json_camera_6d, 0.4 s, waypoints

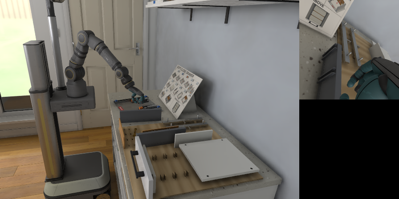R -70 28 1301, -4 94 35, 92 17 -35, 7, tips 14 24 91, 15 52 91, 5 36 62. Base. Camera 627, 2 -93 -37
{"arm": {"position": [-0.070, 0.028, 1.301], "rotation": [0.387, -0.308, 0.869, 0.921, 0.168, -0.351], "gripper": 0.007, "thumb": [0.014, 0.024, 0.091], "index": [0.015, 0.052, 0.091], "middle": [0.005, 0.036, 0.062]}, "base": [0.000, 0.000, 0.000]}

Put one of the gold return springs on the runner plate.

{"arm": {"position": [-0.080, 0.098, 1.179], "rotation": [0.093, -0.367, 0.926, 0.996, 0.047, -0.081], "gripper": 0.005, "thumb": [0.014, 0.025, 0.090], "index": [0.015, 0.052, 0.091], "middle": [0.005, 0.036, 0.062]}, "base": [0.000, 0.000, 0.000]}
